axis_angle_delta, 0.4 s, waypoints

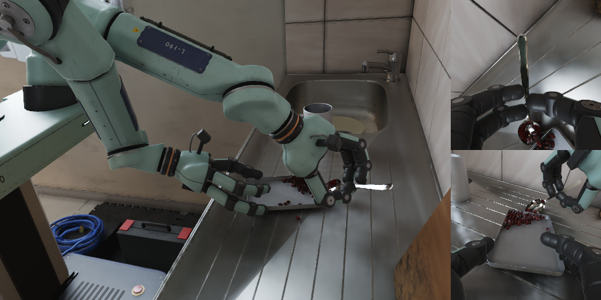R 679 23 27, 87 28 -41, 34 -93 10, 85, tips 0 -60 176, 15 31 176, -15 65 178. L 874 12 58, 62 26 -74, -32 -78 -54, 0, tips 0 11 159, 15 -11 161, -15 -8 160. Camera 865 -605 469, -32 82 -47, 94 31 -11

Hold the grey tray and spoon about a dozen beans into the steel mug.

right position: 0.0 0.0 0.0; gripper: 7.1; thumb: 0.0 2.4 -0.2; index: 0.0 0.0 0.0; middle: 0.0 -3.7 -0.4
left position: -0.2 -0.1 0.0; rotation: 0.42 0.79 0.45 0.1; thumb: 0.0 -0.3 -0.3; index: 0.0 0.1 0.0; middle: 0.0 0.4 -0.2
